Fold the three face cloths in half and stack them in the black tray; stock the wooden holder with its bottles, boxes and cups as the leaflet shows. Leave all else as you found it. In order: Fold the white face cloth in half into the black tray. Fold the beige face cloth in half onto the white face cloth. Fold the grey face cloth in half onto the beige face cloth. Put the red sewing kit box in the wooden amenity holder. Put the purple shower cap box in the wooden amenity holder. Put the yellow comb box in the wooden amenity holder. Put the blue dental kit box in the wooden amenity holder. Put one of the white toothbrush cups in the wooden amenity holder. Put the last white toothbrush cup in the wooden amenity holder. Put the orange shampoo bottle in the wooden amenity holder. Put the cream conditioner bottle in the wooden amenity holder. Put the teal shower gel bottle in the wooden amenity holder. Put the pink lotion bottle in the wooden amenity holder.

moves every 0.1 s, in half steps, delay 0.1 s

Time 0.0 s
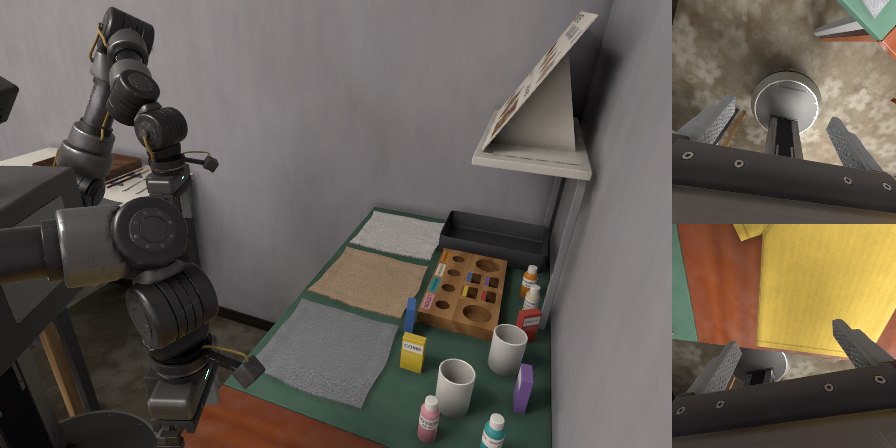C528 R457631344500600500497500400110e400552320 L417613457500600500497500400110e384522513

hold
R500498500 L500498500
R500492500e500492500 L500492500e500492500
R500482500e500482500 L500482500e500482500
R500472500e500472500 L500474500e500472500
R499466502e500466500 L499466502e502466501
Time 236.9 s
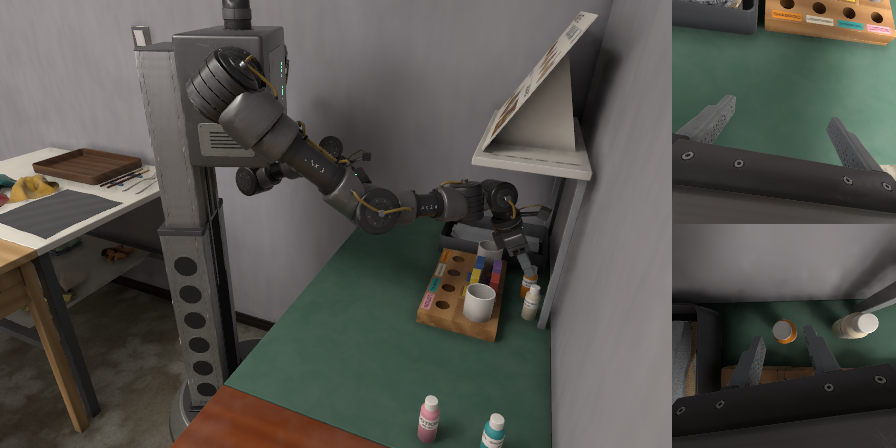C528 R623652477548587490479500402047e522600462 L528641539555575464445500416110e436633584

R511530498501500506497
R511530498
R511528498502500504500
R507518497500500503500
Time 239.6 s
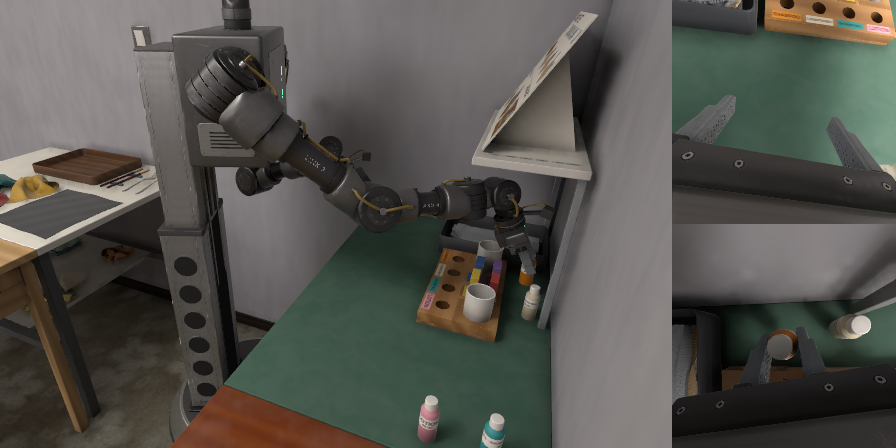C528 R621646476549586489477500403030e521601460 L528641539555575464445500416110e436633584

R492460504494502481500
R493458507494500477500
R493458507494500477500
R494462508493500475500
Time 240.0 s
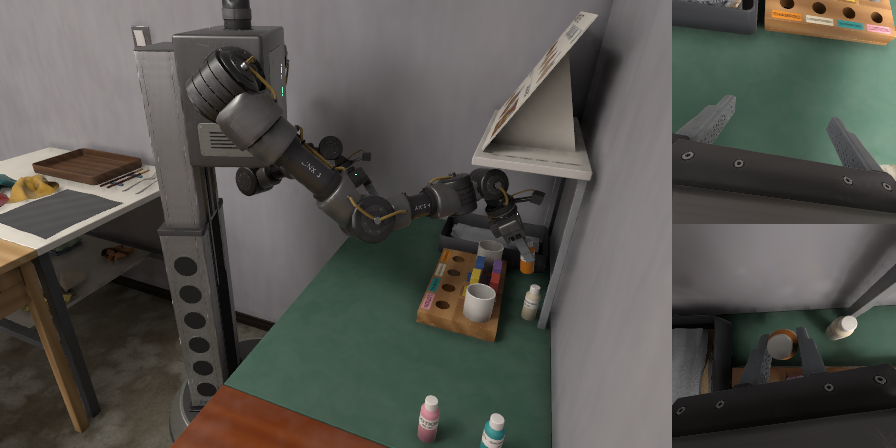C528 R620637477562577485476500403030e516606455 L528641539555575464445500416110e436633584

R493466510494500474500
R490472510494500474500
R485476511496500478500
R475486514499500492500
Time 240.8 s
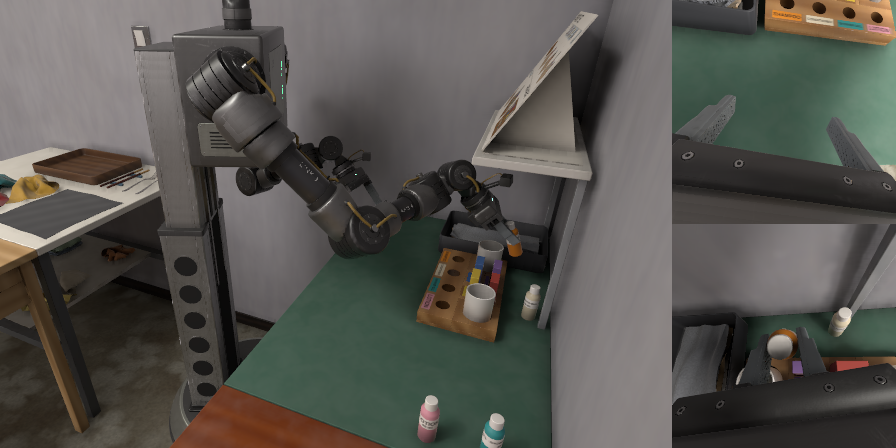C528 R607631485569571483476500403030e513609446 L528641539555575464445500416110e436633584

R429498531502502514500
R428498533502500514500
R431498532502500514500
R439500528504500512500
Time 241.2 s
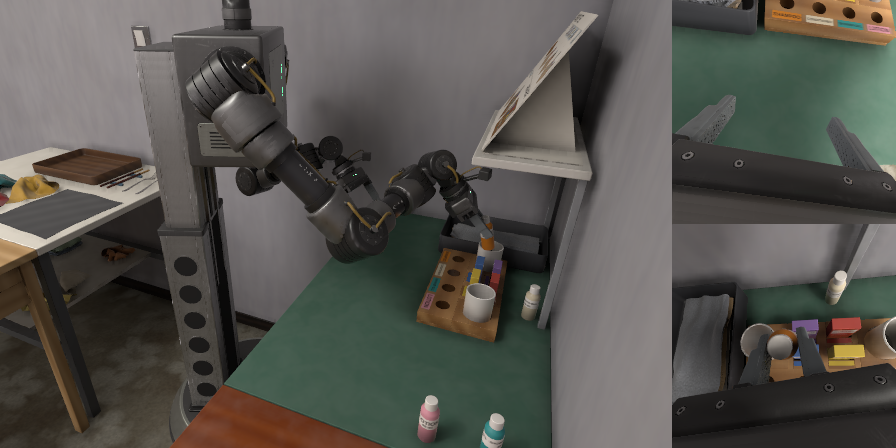C528 R593631491562577485476500403030e512609444 L528641539555575464445500416110e436633584

R446500525504502512500
R459502520504502515500
R474500516502500514500
R490508515502500511500
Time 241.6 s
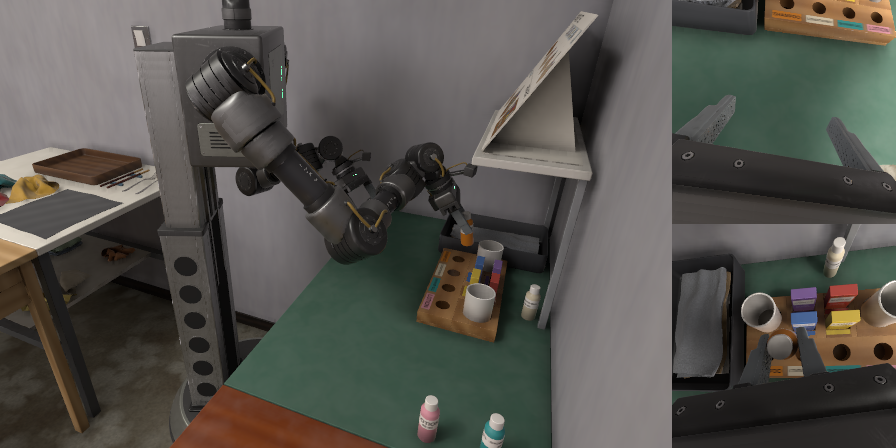C528 R585631495555582486476500403030e511610445 L528641539555575464445500416110e436633584

R499514516503500510500
R505528521503500510500
R508538527501500508500
R511548532501500508500
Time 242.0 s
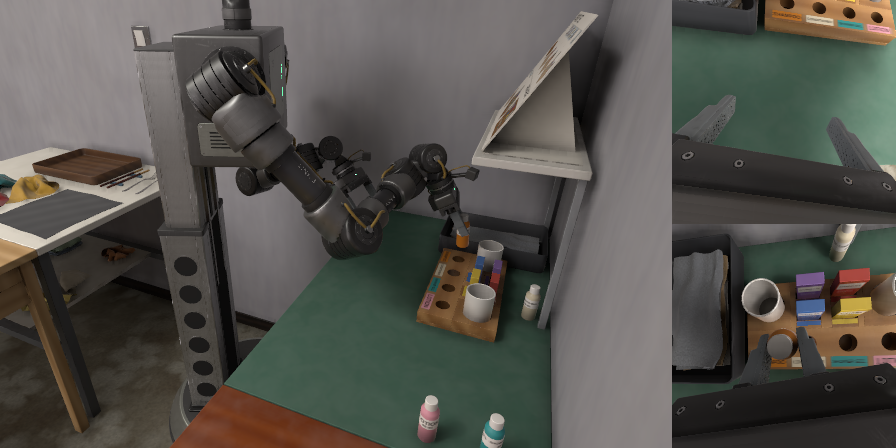C528 R586637499550586487475500403030e509612453 L528641539555575464445500416110e436633585

R512554535501498508500
R510554534503498507500
R509546529502500504500
R508534523502500504500
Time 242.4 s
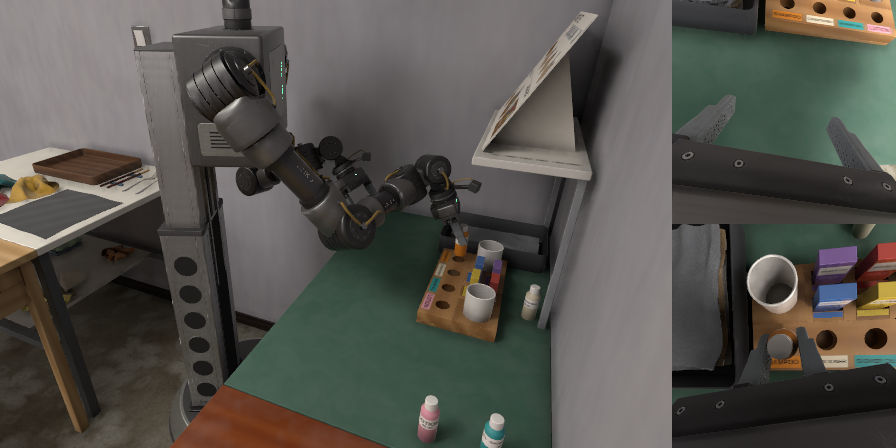C528 R588647506545588489476500403030e507614463 L528641539555575464445500416110e436633585

R506524516
R503512507
hold
hold
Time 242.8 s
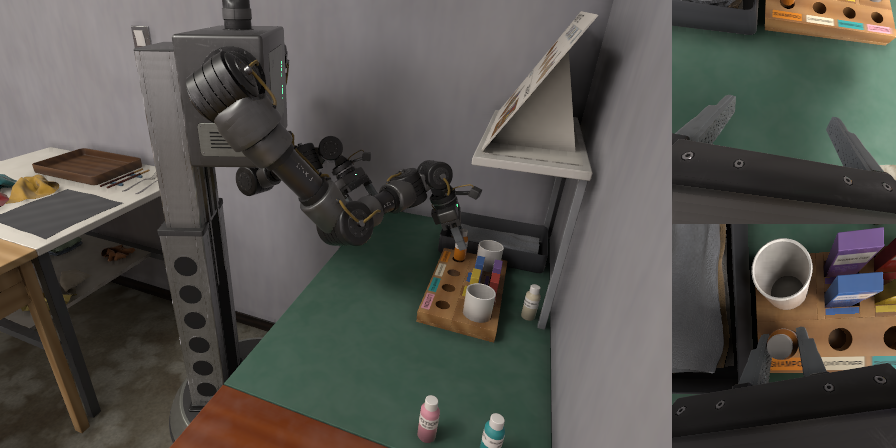C528 R589651508544589489476500403030e506614466 L528641539555575464445500416110e436633585

hold
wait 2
R499502502
hold
R497504500
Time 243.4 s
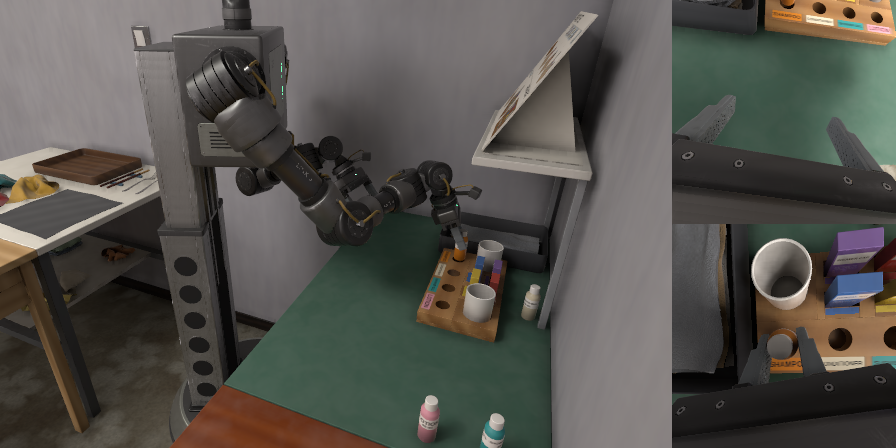C528 R589651508544589489476500403030e506614466 L528641539555575464445500416110e436633584

R498504499
R500506500
R500506500
R500506500
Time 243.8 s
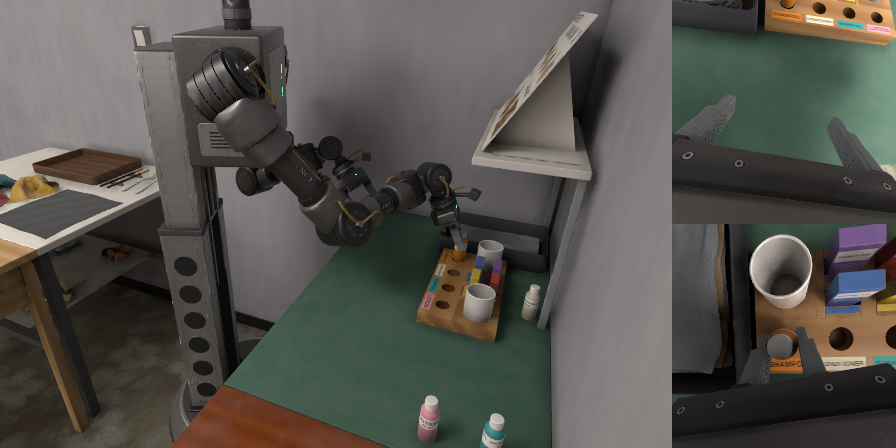C528 R589652508544589489476500403030e506614467 L528641539555575464445500416110e436633584

R500506500
R500506500
R500508500
R500508500
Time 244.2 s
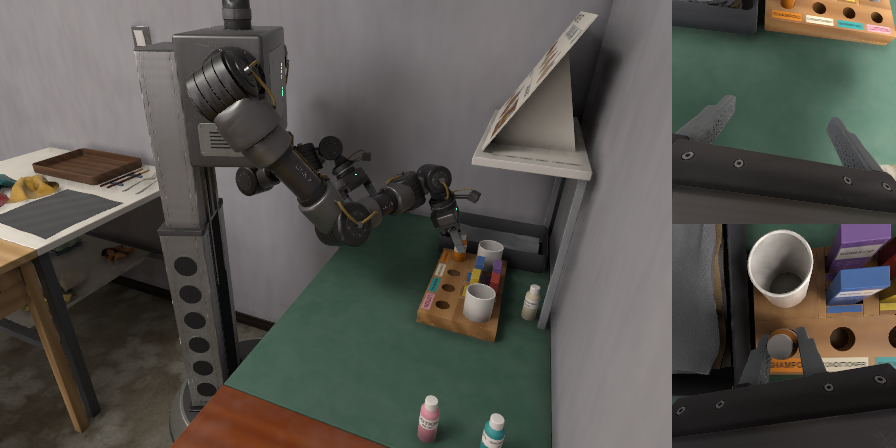C528 R589654508544589489476500403030e505614467 L528641539555575464445500416110e436633584

R500508500
R500508500
R500510500
R500510500
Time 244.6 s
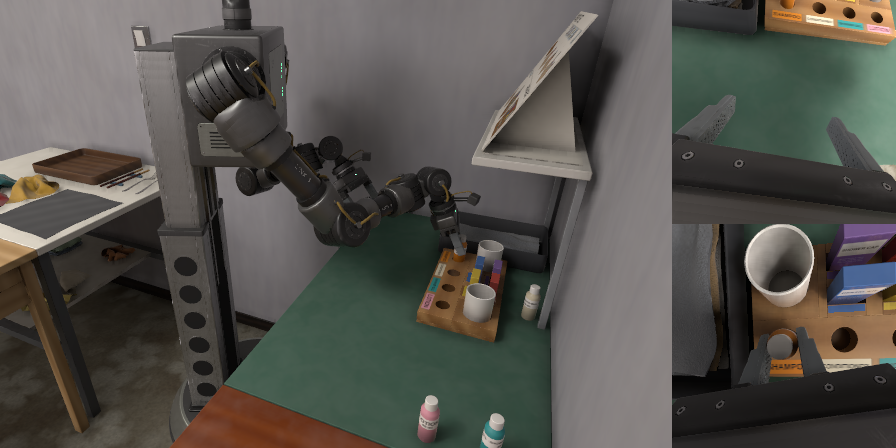C528 R589656508544589489476500403030e505615467 L528641539555575464445500416110e436633584

R498510499
R498510499
R500510500
hold
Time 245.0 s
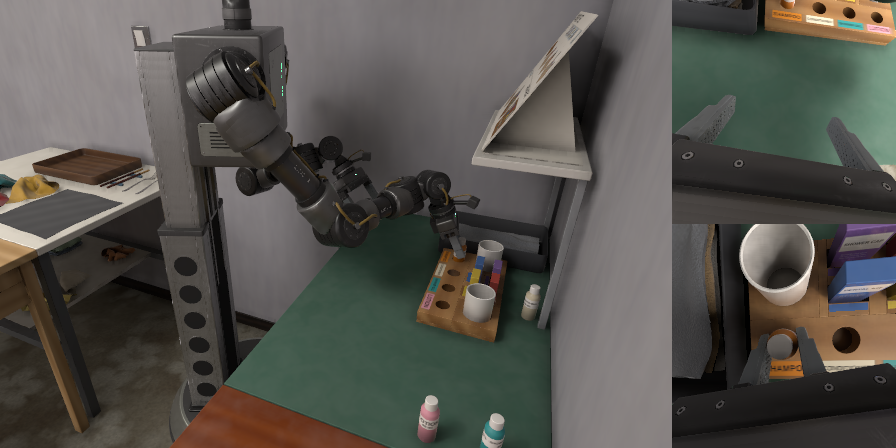C528 R589658508544589489476500403030e504615468 L528641539555575464445500416110e436633584

R500500500
hold
hold
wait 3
R500500500500500500516
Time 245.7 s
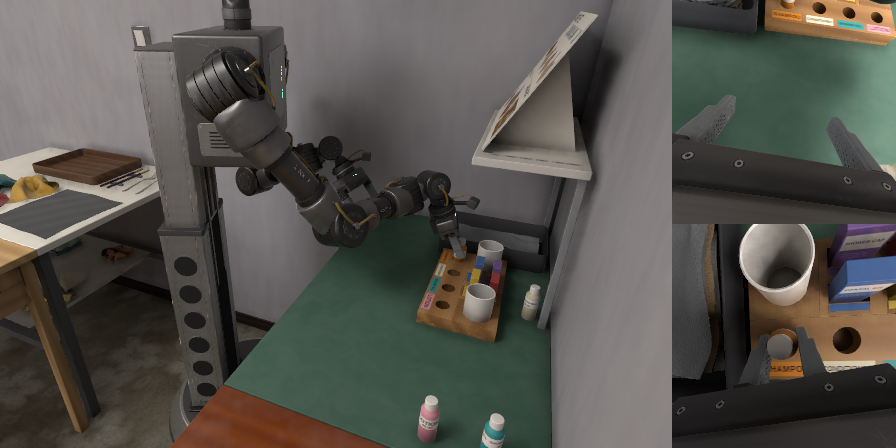C528 R589658508544589489476500403030e504615468 L528641539555575464445500416110e436633584

hold
hold
hold
R499498502
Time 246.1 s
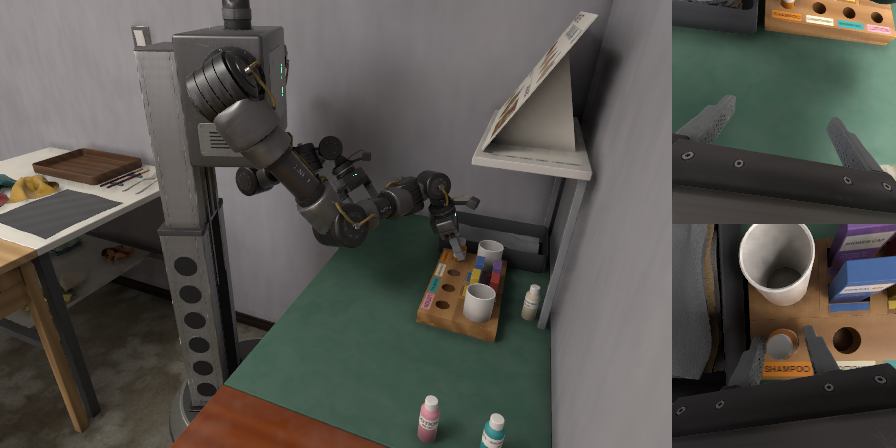C528 R589658508544589489476500403046e504615468 L528641539555575464445500416110e436633584

R496488502
R494476501
R492464501
R489454502
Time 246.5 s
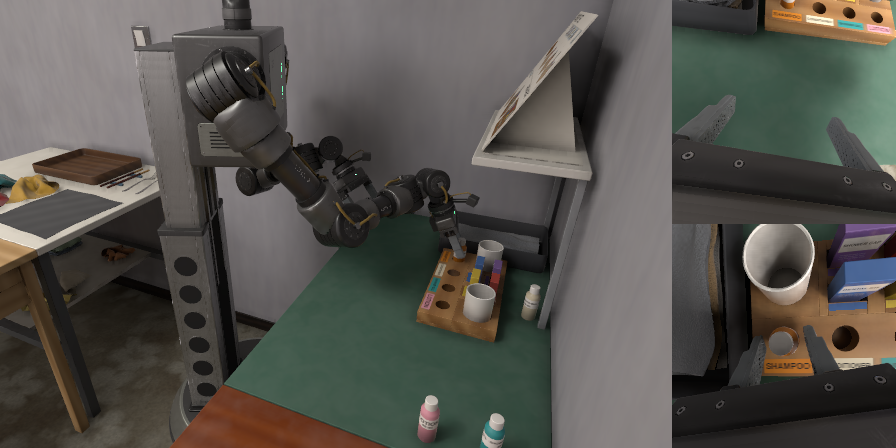C528 R588653508544589489476500403046e505615466 L528641539555575464445500416110e436633584

R486444502
R485442504
R490460503
R497484500
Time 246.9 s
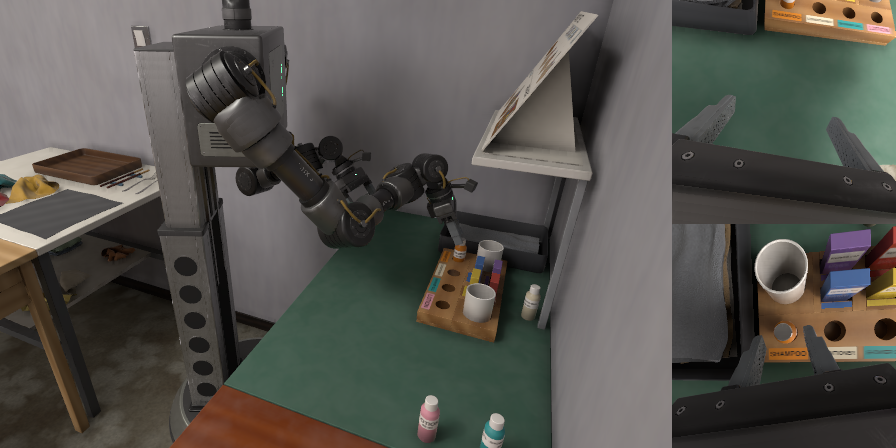C528 R585643509545589489476501403046e508613463 L528641539555575464445500416110e436633584

hold
hold
R509496480498506496500
R517492458496510492500
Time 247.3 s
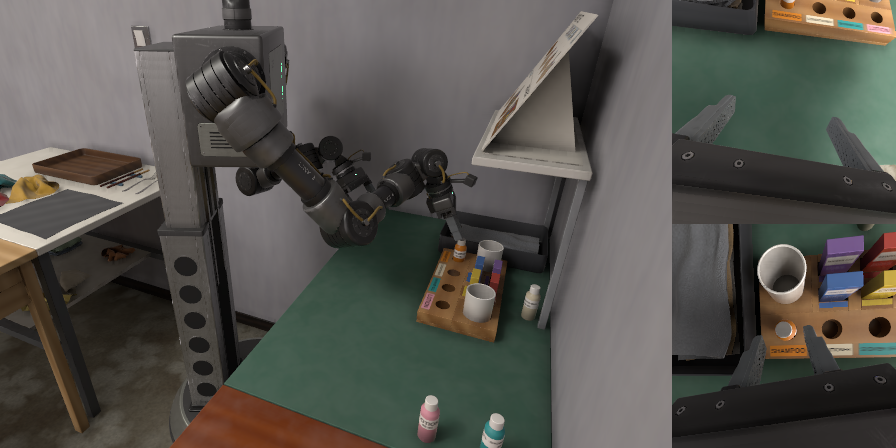C528 R585643508544589489476500403046e509612462 L528641539555575464445500416110e436633584

R523490446495512489500
R525494447498514489500
R525496447499514492500
R525498447498514496500
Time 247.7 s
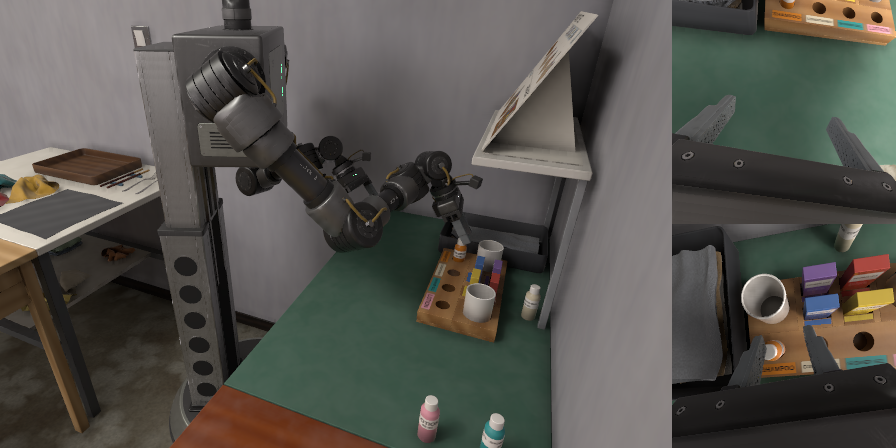C528 R590641498549585483467500406046e511611455 L528641539555575464445500416110e436633584

R528498446498514496500
R531500446498516496500
R531500446498516496500
R531500446498514496500
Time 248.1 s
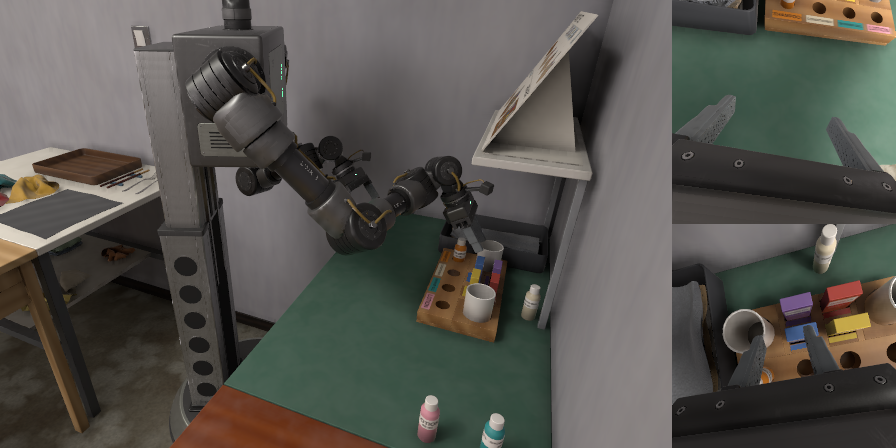C528 R597641485549583475456500410046e513609451 L528641539555575464445500416110e436633584

R531500446498514496500
R531500446500514497500
R532502447500514500500
R533504445500514503500
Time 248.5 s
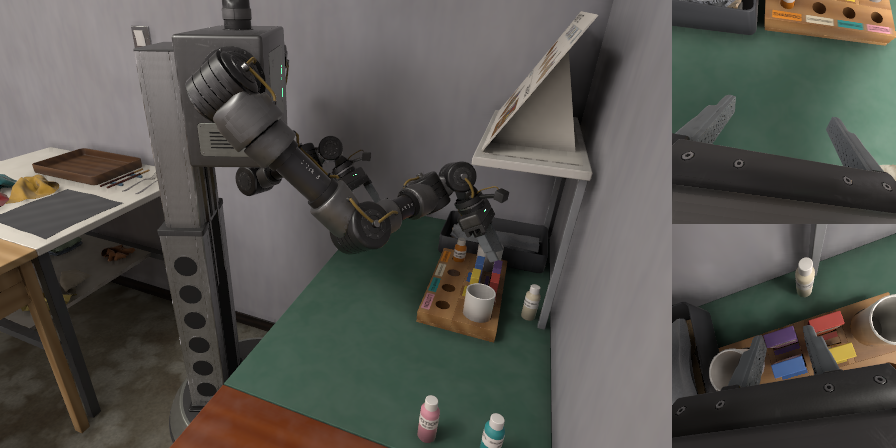C528 R602641476548583471448500415046e515607450 L528641539555575464445500416110e436633584

R535506446502514504500
R534508448502512504500
R535510446503512502500
R534510448503512502500
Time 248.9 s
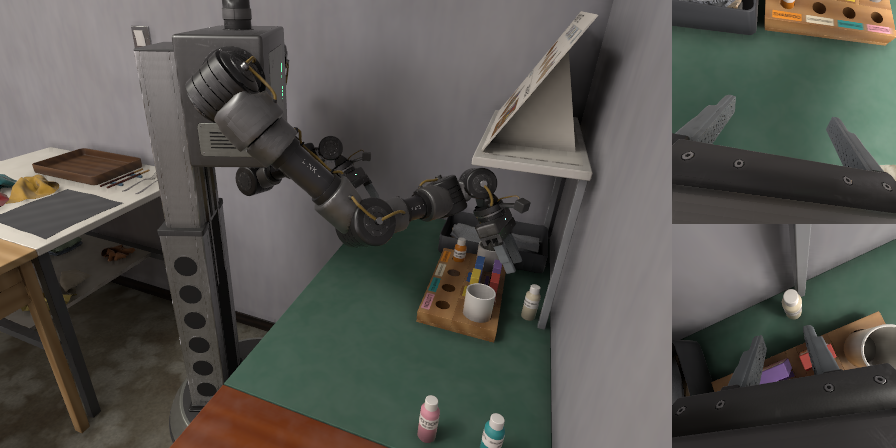C528 R611643463543584467439500421046e518604452 L528641539555575464445500416110e436633584

R522506469502508501500
R508502489
hold
hold
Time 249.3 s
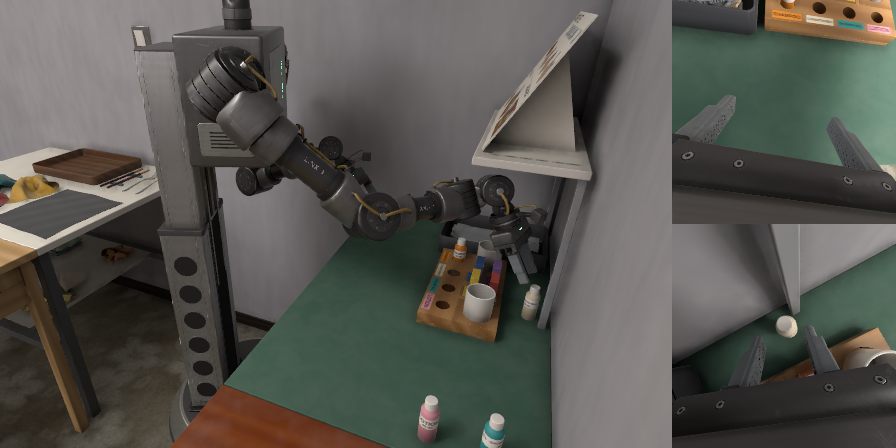C528 R614644459541585466436500423046e519603453 L528641539555575464445500416110e436633585

hold
R502512497500500503500
R507526493502500504500
R509530494502500504500
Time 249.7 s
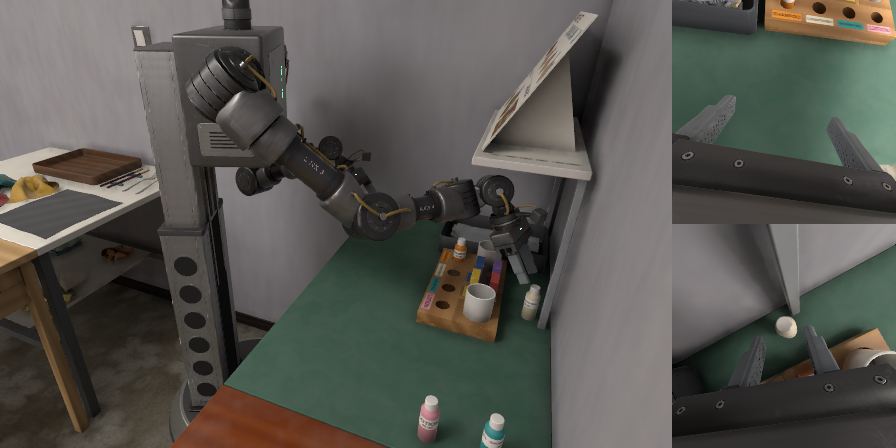C528 R614645458540585467436500423046e520602454 L528641539555575464445500416110e436633584

R509530494503500502497
R509528494503500502500
R509530491505500503500
R509530491504500505500
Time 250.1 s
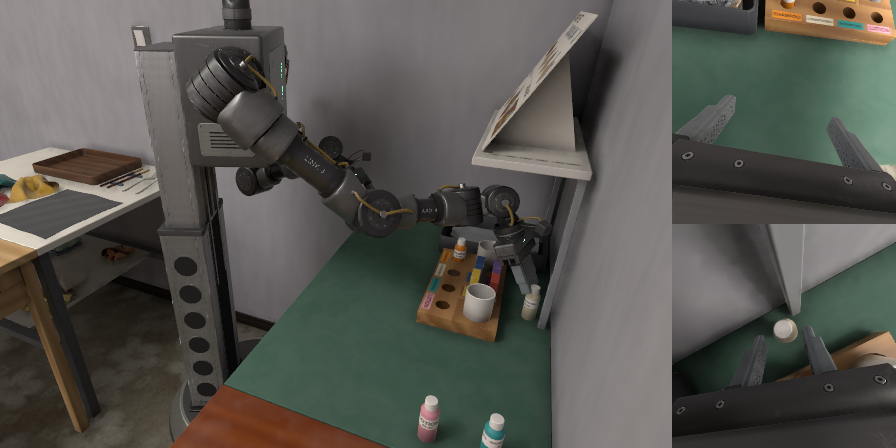C528 R616652457537587469436500423043e521601457 L528641539555575464445500416110e436633584

R509530494
R509530494502500504500
R509526491503500502500
R505518496
